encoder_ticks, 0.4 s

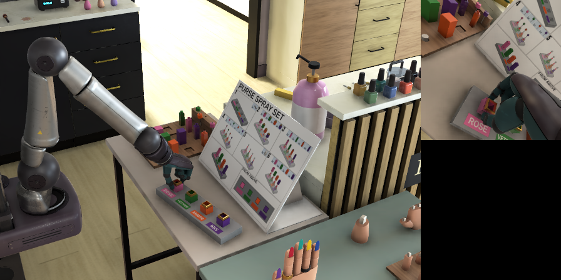R joints 18 12 -2 126 63 22 -89, 455 -65 46, -1 0 -100, 97 23 -1, 12, tips 14 28 124, 15 65 125, 7 45 62, -10 43 55, -22 42 51. Torso joints 557. Base. Camera -84 -1344 1033, 39 76 -51, 89 -45 1
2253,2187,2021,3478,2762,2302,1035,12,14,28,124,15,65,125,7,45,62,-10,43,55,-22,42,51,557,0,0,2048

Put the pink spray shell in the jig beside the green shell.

2250,2182,2017,3476,2747,2307,1051,13,14,26,124,15,67,125,7,45,62,-10,44,55,-22,42,50,557,0,0,2048
